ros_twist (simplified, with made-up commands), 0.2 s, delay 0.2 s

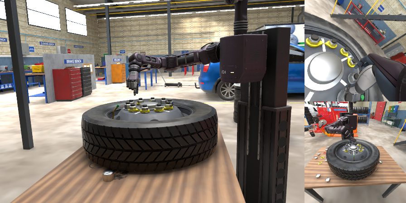R 506 -278 289, 0 0 -100, 50 86 1, 33, tips 13 8 104, 13 71 105, 5 37 62, -8 33 56, -18 33 50. Base. Camera 933 958 463, -38 -91 -17, -92 39 -3

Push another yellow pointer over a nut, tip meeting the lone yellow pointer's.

twist: {linear: {x: 0.000, y: -0.002, z: -0.001}, angular: {x: 0.00, y: 0.00, z: 0.00}}
gripper: {position: 0.033}
thumb: {thumb_x: 0.000, thumb_y: 0.000, thumb_z: 0.000}
index: {index_x: 0.000, index_y: 0.000, index_z: 0.000}
middle: {middle_x: 0.000, middle_y: 0.000, middle_z: 0.000}
ring: {ring_x: 0.000, ring_y: 0.000, ring_z: 0.000}
little: {little_x: 0.000, little_y: 0.000, little_z: 0.000}
cmd_vel: {linear: {x: 0.001, y: -0.041}, angular: {z: 0.04}}
